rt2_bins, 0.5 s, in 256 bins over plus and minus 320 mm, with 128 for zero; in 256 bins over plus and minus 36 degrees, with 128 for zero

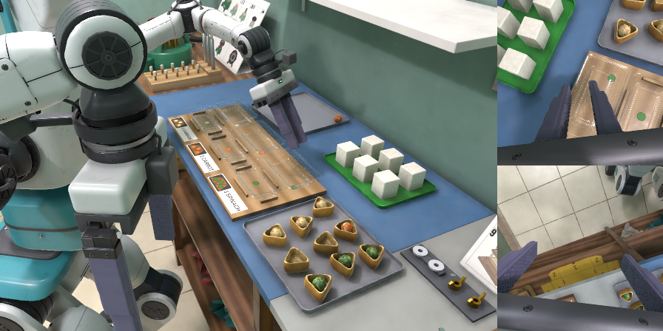R 342 -376 261, 0 0 -100, 0 100 0, 128. L 525 212 102, 43 -26 -86, -51 -86 1, 28. Base. Camera 485 -688 616, -8 83 -55, 100 8 -1

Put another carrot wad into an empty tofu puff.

0 128 128 128 128 128 128 0 122 183 128 128 128 128 200 128 128 128
